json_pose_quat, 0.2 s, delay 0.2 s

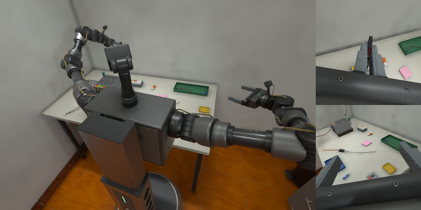R 408 -430 354, 48 86 -19, 88 -47 7, 110. L 700 474 420, 76 -37 -53, -44 -90 0, 6. Base. Camera -393 -333 910, 68 32 -66, 37 -93 -6
{"right": {"position": [0.408, -0.430, 0.354], "rotation": [0.303, -0.653, -0.413, -0.558], "gripper": 0.110}, "left": {"position": [0.700, 0.474, 0.420], "rotation": [0.111, 0.852, -0.196, 0.473], "gripper": 0.006}, "base": [0.000, 0.000, 0.000]}

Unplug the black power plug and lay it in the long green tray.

{"right": {"position": [0.407, -0.430, 0.355]}, "left": {"position": [0.700, 0.473, 0.420], "gripper": 0.000}, "base": [0.000, 0.000, -0.249]}
